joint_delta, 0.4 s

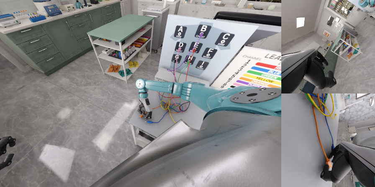R joints 42 37 -58 78 93 -101 -166, 338 -199 -1, -7 53 -85, -99 -13 0, 12, tips 17 28 106, 17 67 107, 6 43 74. L joints -9 21 29 128 63 -61 -45, 428 338 182, 55 -6 -83, -71 50 -50, 13, tips 18 -27 107, 17 -67 108, 7 -43 74. Torso joints 349. Base. Head -33 52. Camera 116 -41 598, 52 -34 -79, -55 -84 0

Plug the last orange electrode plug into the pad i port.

R496502500501496507501495t501504500i500496501m500500500 L501500499500499500501499t500500500i500500500m500500500 B500500500 E500500
